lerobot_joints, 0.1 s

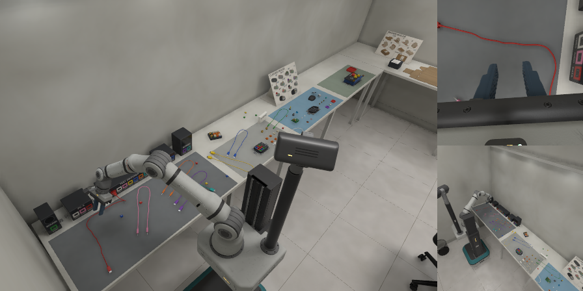R joints 65 52 76 32 50 -97, 424 -577 170, 41 7 -91, 19 -98 1, 35. Torso joints 585. Base. Camera 617 432 1419, -54 -52 -66, -72 69 6
{"j1.pos": 65.4, "j2.pos": 51.7, "j3.pos": 76.3, "j4.pos": 31.9, "j5.pos": 50.0, "j6.pos": -96.9, "grip.pos": 32, "t1.pos": 584.9, "forward.pos": 0.0, "left.pos": 0.0, "turn_left.pos": 0.0}

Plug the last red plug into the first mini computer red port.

{"j1.pos": 62.3, "j2.pos": 52.7, "j3.pos": 76.9, "j4.pos": 31.0, "j5.pos": 54.4, "j6.pos": -109.7, "grip.pos": 32, "t1.pos": 584.9, "forward.pos": 0.0, "left.pos": 0.0, "turn_left.pos": 0.0}
